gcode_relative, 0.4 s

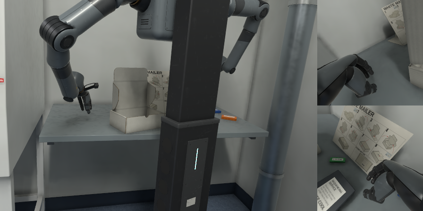R 299 -456 958, -23 24 -94, 97 1 -23, 26, tips 17 25 123, 25 68 125, 6 67 124, -14 68 121. L 422 221 879, 8 -28 -96, -93 32 -17, 26, tips 17 -26 123, 25 -68 125, 6 -68 125, -14 -68 121. Base. Camera -845 671 1224, 80 -56 -22, -56 -83 8

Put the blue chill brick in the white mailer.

T1 G91 G1 X14.3 Y-8.9 Z-11.6 A-2.7 B0.1 C-11.2 S32.0
T1 M100 (thumb) -0.1 -3.7 -0.1
T1 M100 (index) 0.2 2.9 0.4
T1 M100 (middle) 0.0 4.1 0.4
T1 M100 (ring) 0.3 2.8 -0.1
T2 G91 G1 X0.0 Y0.0 Z0.0 A0.0 B0.0 C0.0 S26.2
M100 (base) -0.1 0.0 0.0
